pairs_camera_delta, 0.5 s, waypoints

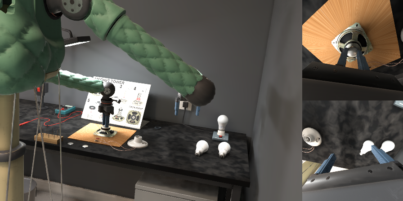R 194 69 1752, -8 97 23, 97 2 26, 110. L -266 139 1888, -9 97 24, 51 25 -83, 28. Base. Camera 659, 8 -97 -23

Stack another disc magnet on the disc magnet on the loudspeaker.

R: position x=+0 y=+0 z=+0 rotation rx=+0.2 ry=+0.0 rz=+0.5 | L: position x=+0 y=-1 z=+0 rotation rx=-0.2 ry=-0.3 rz=-0.2 grip=+14 | base forward=+0 left=+1 turn_left=+0.0
